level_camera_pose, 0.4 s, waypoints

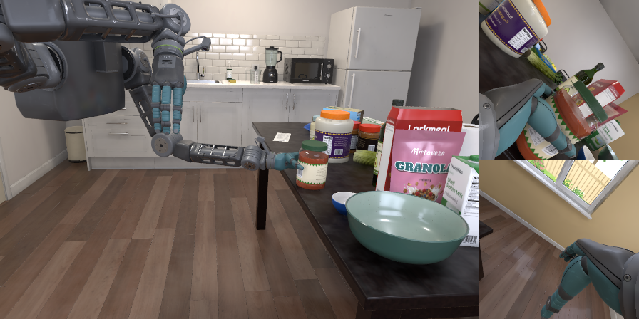R -131 135 682, 1 100 0, 9 -1 -100, 96, tips 15 -12 123, 21 106 124, 4 106 125, -13 107 122. L 255 348 1068, 60 2 -80, -80 -1 -60, 93, tips 14 9 124, 20 -100 126, 4 -99 126, -13 -99 122. Base. Camera 423, 1 30 95, 100 -2 0
R467534420501600500509499400096t500500500i500500500m500500500r500500500 L564587517560502420420499440093t500500500i500500500m500500500r500500500 B500500500

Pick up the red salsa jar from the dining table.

L552573505543500410410499457078t503450501i500525503m501518499r501510501
